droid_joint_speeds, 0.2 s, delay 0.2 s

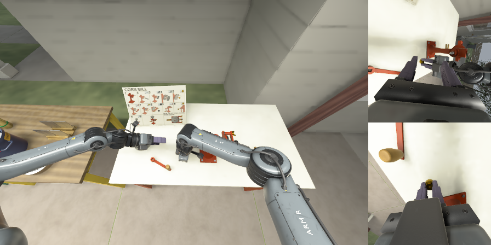R joints 73 -2 -102 71 -71 -12 68, 439 66 81, 0 4 -100, 100 7 0, 17. L joints 53 75 -80 118 -24 5 -48, 457 199 214, 37 -70 -61, -1 -66 75, 60. Torso joints 552. Base. Camera 227 15 831, 52 12 -85, 22 -98 0

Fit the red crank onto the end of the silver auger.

[0.07, 0.38, -0.07, 0.70, -0.01, -0.13, 0.30, 1.00, 0.01, -0.09, -0.02, 0.11, -0.28, -0.54, 0.62, 0.36, -0.002, 0.000, 0.000, 0.00]
